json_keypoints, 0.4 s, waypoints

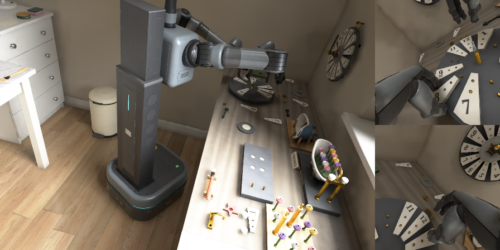R 592 -365 879, 0 -1 -100, 71 -71 1, 48, tips 17 14 123, 26 79 124, 6 79 125, -13 41 66. L 637 -151 807, 0 0 -100, -78 62 -1, 42, tips 17 -19 124, 26 -77 124, 6 -77 125, -13 -40 67. Base. Camera -838 -865 1530, 64 47 -60, 67 -73 15
{"right": {"points": [592.2, -364.1, 998.9, 567.9, -341.2, 878.7, 615.9, -389.4, 879.1], "thumb": [16.7, 14.3, 123.3], "index": [26.5, 78.7, 124.1], "middle": [5.6, 79.0, 124.5], "ring": [-13.2, 40.7, 66.4]}, "left": {"points": [636.7, -150.3, 926.5, 613.0, -131.3, 806.3, 661.5, -170.1, 806.7], "thumb": [17.1, -18.5, 123.8], "index": [26.3, -77.1, 124.5], "middle": [5.6, -77.1, 124.8], "ring": [-13.1, -40.0, 66.7]}, "base": [0.0, 0.0, 0.000]}

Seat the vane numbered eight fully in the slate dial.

{"right": {"points": [592.0, -364.2, 999.2, 567.7, -341.2, 879.0, 615.8, -389.5, 879.4], "thumb": [17.0, 13.6, 123.5], "index": [26.3, 78.7, 124.1], "middle": [5.6, 78.8, 124.5], "ring": [-13.2, 40.7, 66.5]}, "left": {"points": [636.6, -150.6, 923.8, 617.8, -135.4, 803.7, 656.5, -166.3, 803.9], "thumb": [17.1, -24.4, 123.8], "index": [26.0, -70.0, 124.5], "middle": [5.6, -67.9, 124.8], "ring": [-13.4, -40.7, 66.2]}}
